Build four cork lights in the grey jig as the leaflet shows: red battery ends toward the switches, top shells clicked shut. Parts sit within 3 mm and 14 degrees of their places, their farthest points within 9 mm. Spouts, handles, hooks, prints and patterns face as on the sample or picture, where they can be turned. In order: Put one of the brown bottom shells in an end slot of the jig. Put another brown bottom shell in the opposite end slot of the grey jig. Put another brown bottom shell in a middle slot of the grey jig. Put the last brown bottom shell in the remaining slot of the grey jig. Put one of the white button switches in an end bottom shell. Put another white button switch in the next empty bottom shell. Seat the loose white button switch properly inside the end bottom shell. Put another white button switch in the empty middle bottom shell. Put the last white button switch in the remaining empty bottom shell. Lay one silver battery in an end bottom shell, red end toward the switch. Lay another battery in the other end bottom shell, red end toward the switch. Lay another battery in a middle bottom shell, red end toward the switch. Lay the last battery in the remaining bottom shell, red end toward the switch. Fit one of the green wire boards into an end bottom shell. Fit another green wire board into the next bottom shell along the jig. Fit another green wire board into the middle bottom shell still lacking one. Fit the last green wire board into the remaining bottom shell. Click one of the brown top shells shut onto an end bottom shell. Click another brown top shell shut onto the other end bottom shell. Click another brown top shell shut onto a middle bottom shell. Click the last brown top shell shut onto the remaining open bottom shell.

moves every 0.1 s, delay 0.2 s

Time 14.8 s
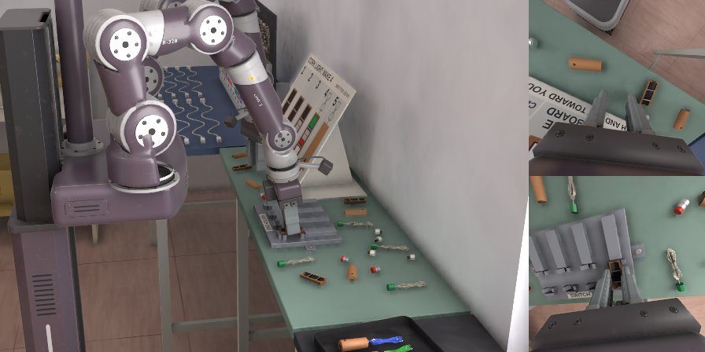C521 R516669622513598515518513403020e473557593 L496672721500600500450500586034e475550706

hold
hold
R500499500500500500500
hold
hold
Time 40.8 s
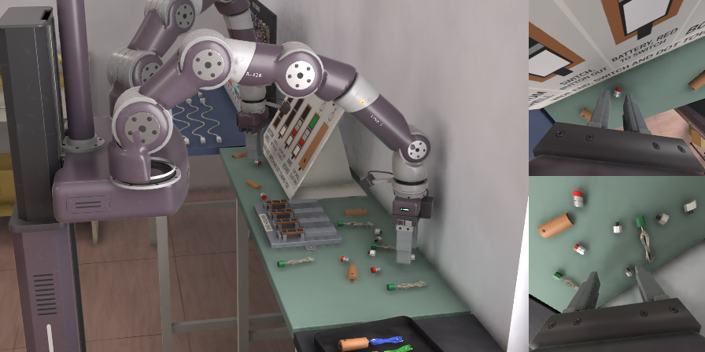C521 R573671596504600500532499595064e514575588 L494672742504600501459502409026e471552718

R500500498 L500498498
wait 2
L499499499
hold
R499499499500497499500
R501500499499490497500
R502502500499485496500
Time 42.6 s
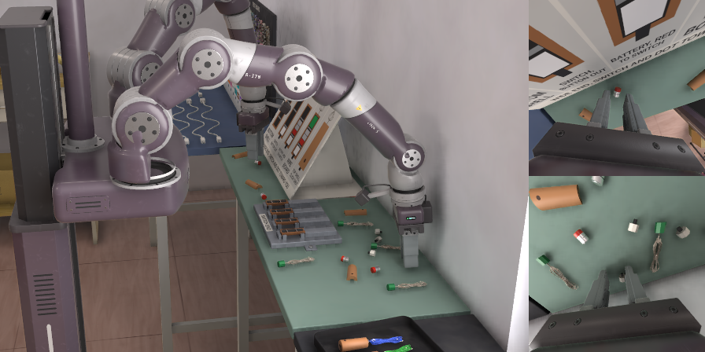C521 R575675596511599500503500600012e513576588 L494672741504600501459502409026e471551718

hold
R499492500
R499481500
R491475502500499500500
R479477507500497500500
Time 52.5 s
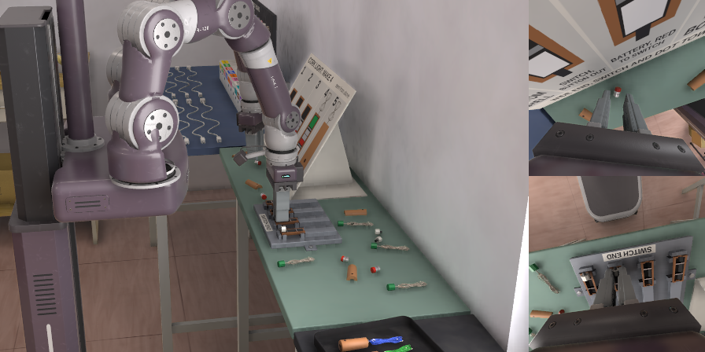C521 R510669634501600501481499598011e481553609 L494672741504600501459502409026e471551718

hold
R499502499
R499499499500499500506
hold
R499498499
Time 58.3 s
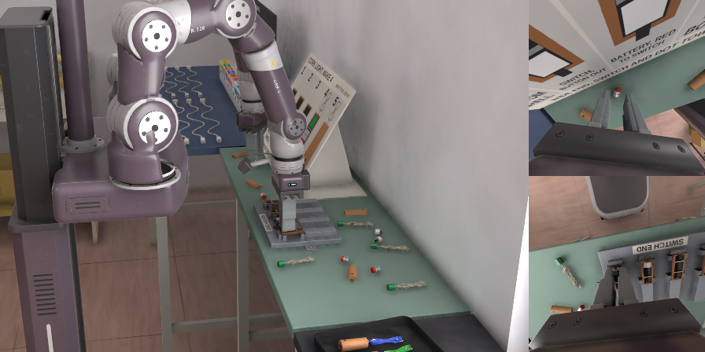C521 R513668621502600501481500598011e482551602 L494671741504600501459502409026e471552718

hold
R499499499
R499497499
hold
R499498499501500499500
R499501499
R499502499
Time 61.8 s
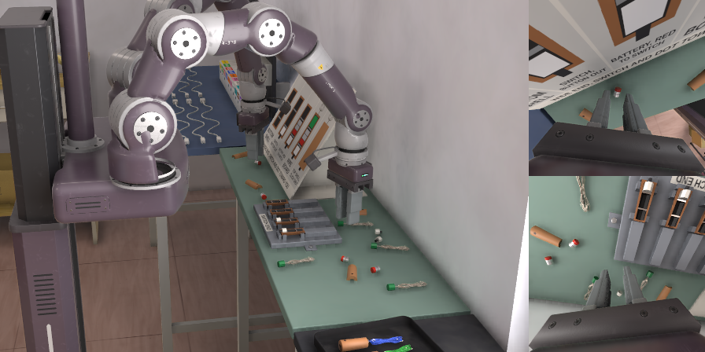C521 R551664622500600501441499581025e504564602 L494672741504600501459503409026e471551718

R518513500
R506507499
R501502499
hold
hold
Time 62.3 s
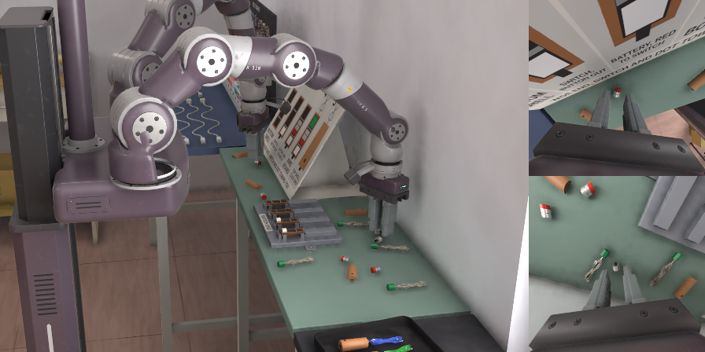C521 R564671622500600500433500575025e510574602 L494672741504600501459502409026e471551718

hold
R499502500500499500500
R499505500
R499507499
R499507499
R499505499
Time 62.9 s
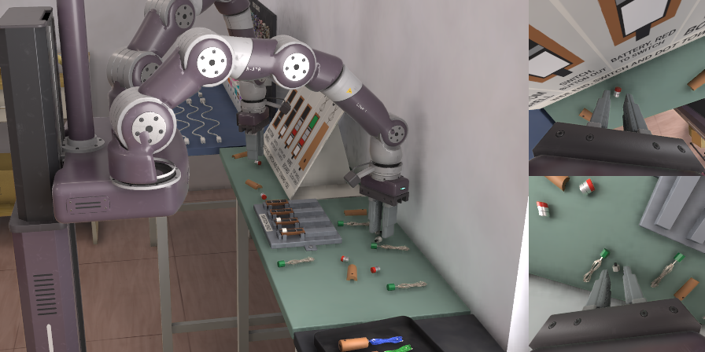C521 R564672623501600500433500574025e511575602 L494672741504600501459502409026e471551718

R500502499500500500484
hold
hold
hold
R499498499501500500497
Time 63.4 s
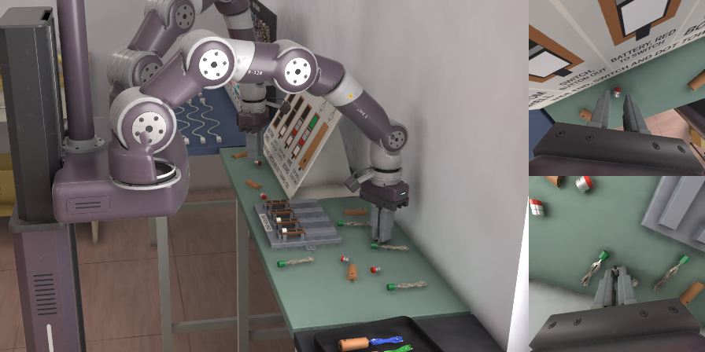C521 R564674623500600500433500574012e511577603 L494672741504600501459502409026e471551718

R498487499
R496477501500501499500
R485475506500505499500
R470479512500510500500
R454485519500514501500
R441491525500517501500
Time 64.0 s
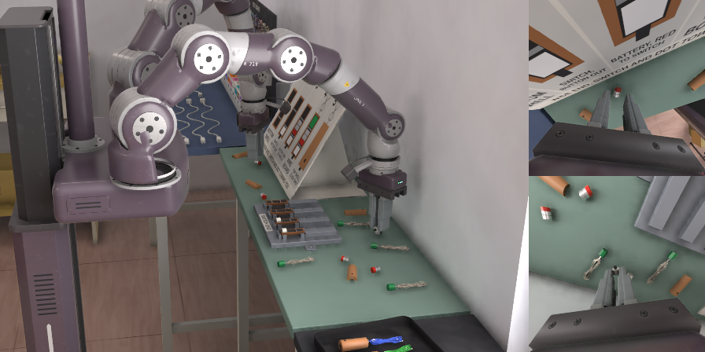C521 R560666625501600501437500577011e505567603 L494672741504600501459502409026e471551718

R435496528500519501500
R433499528500519501500
R433502527500519501500
R436504526500518501500
R447506522501513501500
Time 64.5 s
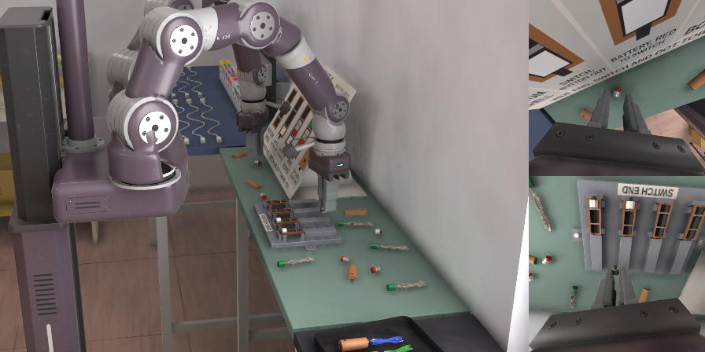C521 R528663639502600500464500593011e487555611 L494672741504600501459502409026e471552718

R461508516501508501500
R478507508
R491504503
hold
hold
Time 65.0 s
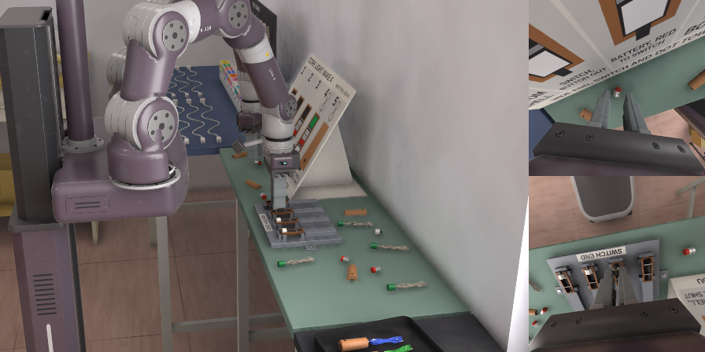C521 R508667648501600500481500598011e479554616 L494672741504600501459502409026e471552718

hold
R499501499
R499503499
R499504499
R499503499
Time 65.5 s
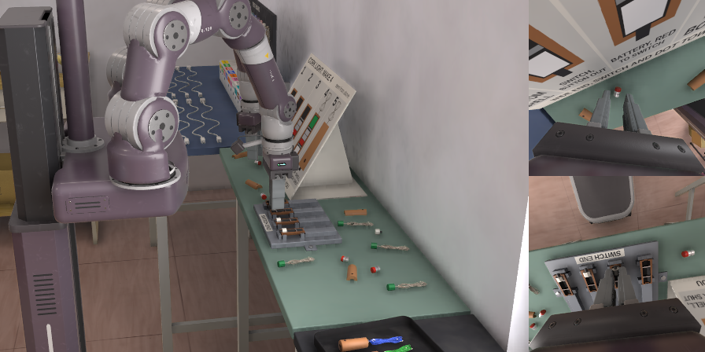C521 R507667648500600501481499598011e480555616 L494672741504600501459502409026e471552718

hold
hold
R499503498
R499506498
R499506498
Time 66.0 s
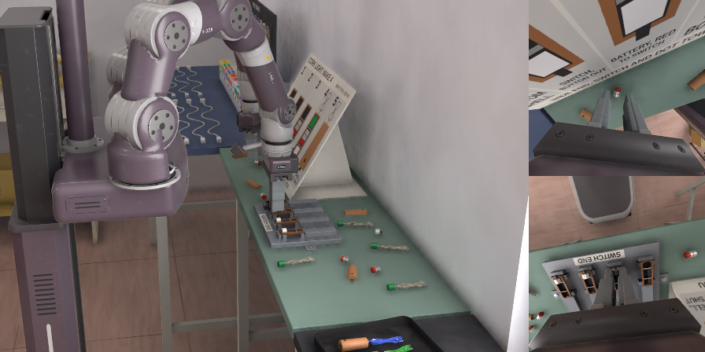C521 R508669648501600501481499598011e480555617 L494672741504600501459502409026e471552718

R499505499
R499502499
R499499499500500499506
hold
hold
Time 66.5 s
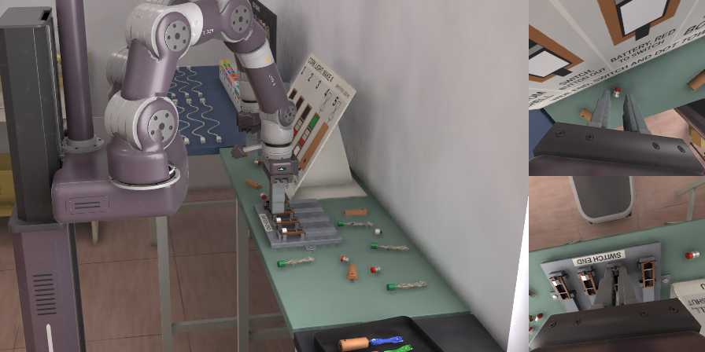C521 R508670648501600501481500598017e480556617 L494672741504600501459502409026e471552718

hold
R500498499
R500492499
R503486498500501500508
R514486494500502500500
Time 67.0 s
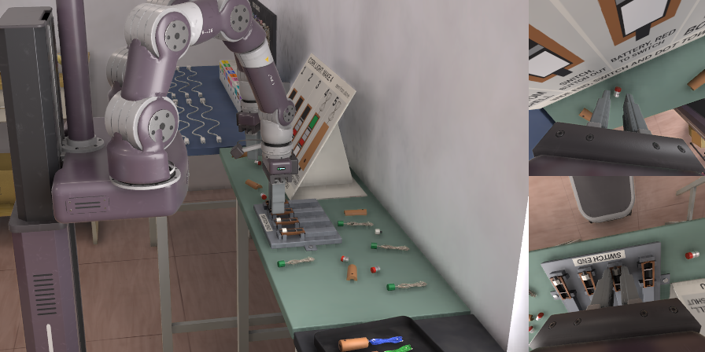C521 R508668648501600501481500598017e480555617 L494672741504600501459502409026e471552718

R529489491500504500500
R546493486500506500500
R558496483500507500500
R565498481500507500500
R566500480500507500500
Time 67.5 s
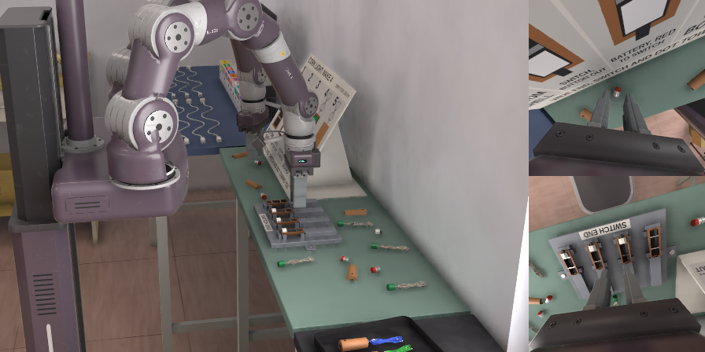C521 R526663642501600501489499599025e489556612 L494672741504600501459502409026e471552718

R566504480500507499500
R563508480500507499500
R552514483500505499500
R538517488500503499500
R521513493500502498500e515519499 Le501501500
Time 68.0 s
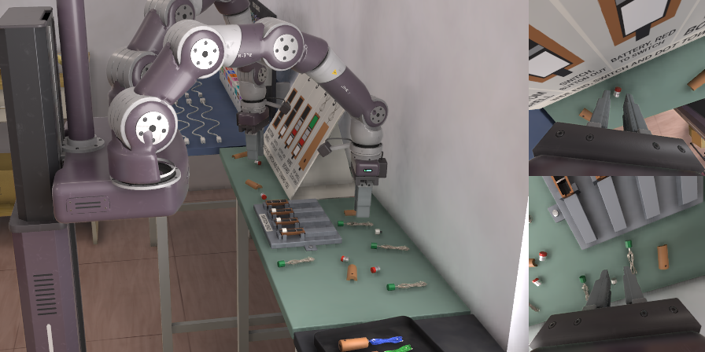C521 R559667633499600501501499600025e508571607 L494672741504600501459503409026e471551718

R508507497e507507501
Re502502502
hold
hold
hold
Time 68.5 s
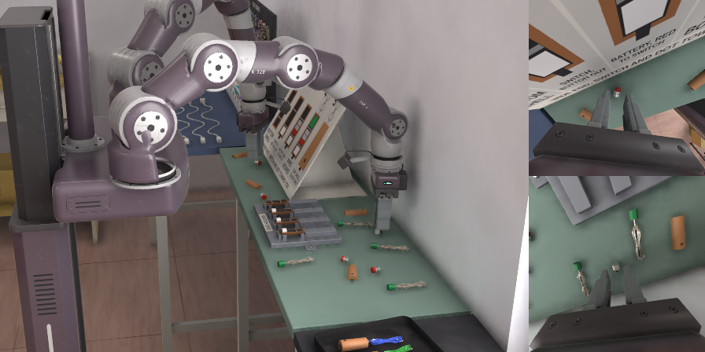C521 R565671631501600501502499600025e511576607 L494672741504600501459502409026e471551718

R500503499
R500506499
R500507499
R500506499
R499505499
R499502499500500500484
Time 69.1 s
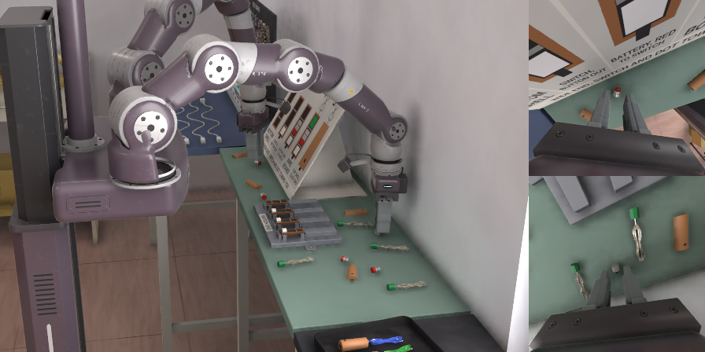C521 R565673631501600501502499600025e512578607 L494672741504600501459502409026e471551718

hold
hold
hold
R499497499
R499487500500500500497
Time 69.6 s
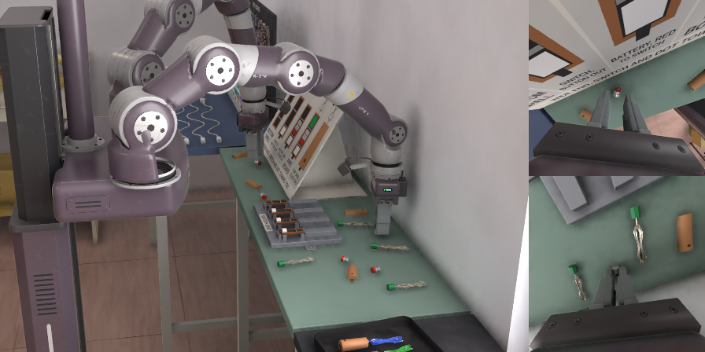C521 R565674631501600500502500600011e512579607 L494672741504600501459502409026e471551718

R498477500500497500500
R492475502500486500500
R484480505500474501500
R476486509500462501500
R470491513500454501500
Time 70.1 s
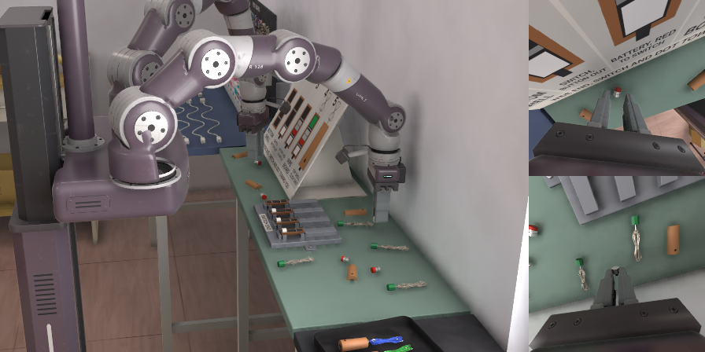C521 R562665633501600501483500598011e509571608 L494672741504600501459502409026e471551718

R467496514500450500500
R465498514500449501500
R465499513500449501500
R466499513500449501500
R467499514500449501500
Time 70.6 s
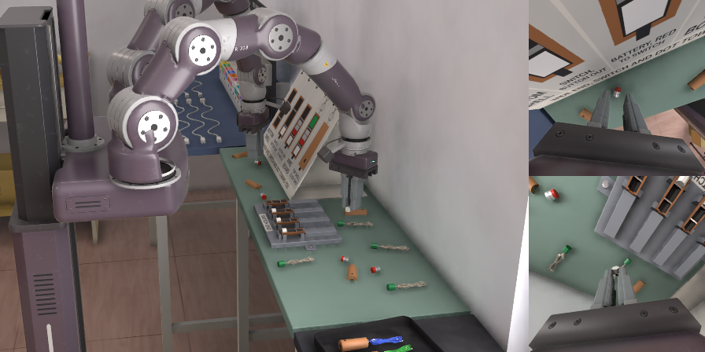C521 R545663640500600500412500547011e500562612 L494672741504600501459502409026e471551718

R466499514500449501500
R466499514501449501500
R466499514501449500500
R466499514500449500500
R466499514500449501500
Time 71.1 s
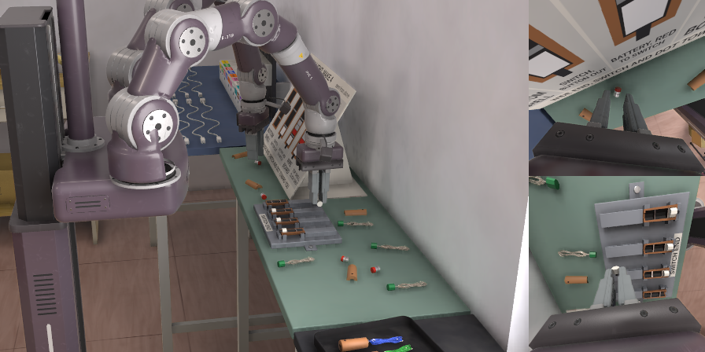C521 R527663648501600500410500456011e490556617 L494672741504600501459502409026e471551718

R467499514501449501500
R466500513501449501500
R467501513501450500500
R468503513500454500500
R473506511500466500500
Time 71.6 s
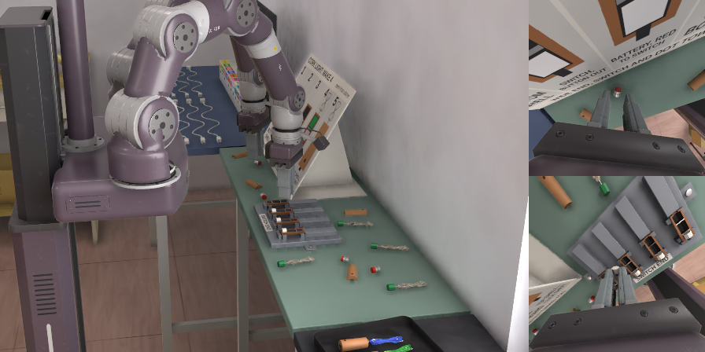C521 R509664656501600500483500401011e481553621 L494672741504600501459502409026e471551718

R481508508501479501500
R490506503501490501500
R496503500
hold
hold
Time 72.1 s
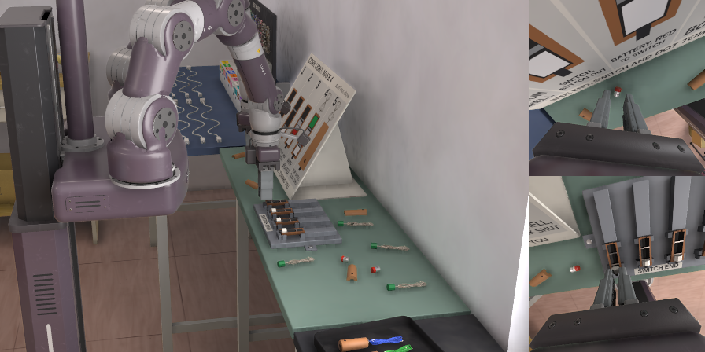C521 R501667660500600500520500402011e477555625 L494672741504600501459502409026e471551718

hold
R499501500500501501500
R500502500500501502500
R500503499
R500503499
hold
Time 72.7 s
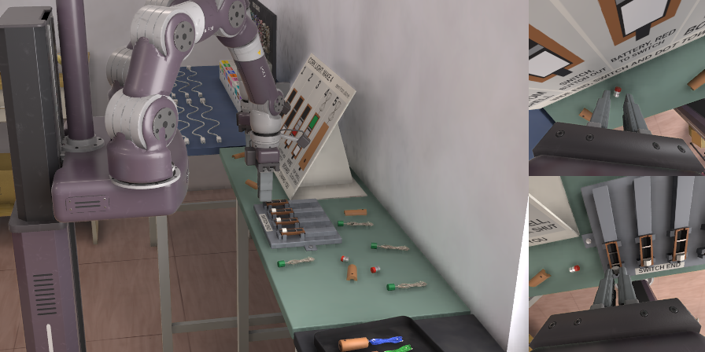C521 R501668660499600500519501402011e478556625 L494672741504600501459502409026e471551718

hold
R499503499 L499502500500502501500
R499505498 L498505501500505503500
R499506498 L498507500500504503500
L498507499500502502500
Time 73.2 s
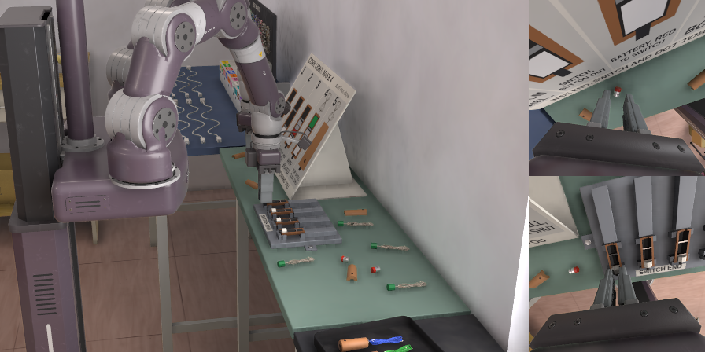C521 R501669660499600501519501402011e478556625 L494672742503600501457502410026e472553719

R499502499 L499505499500501500500
R499499499500500500506 L500502500500501500484
L500500500500500500500
hold
hold
